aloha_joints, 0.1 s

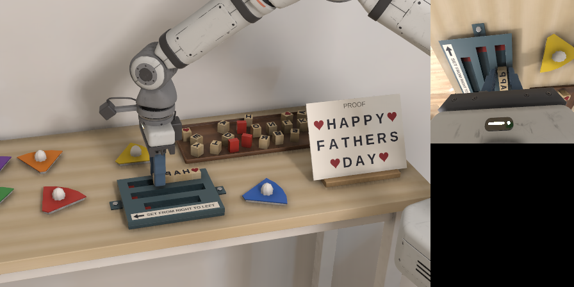R joints -43 55 76 0 49 -33, 537 449 33, 0 0 -100, 97 -23 0, 28. Torso joints 497. Base. Camera -492 886 743, 76 -41 -50, -47 -88 1
[-0.756, 0.954, 1.322, -0.003, 0.862, -0.584, 0.25, 0.497, 0.000, 0.000, 0.000]

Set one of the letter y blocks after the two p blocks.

[-0.749, 0.918, 1.325, -0.003, 0.895, -0.565, 0.25, 0.497, 0.000, 0.000, 0.000]
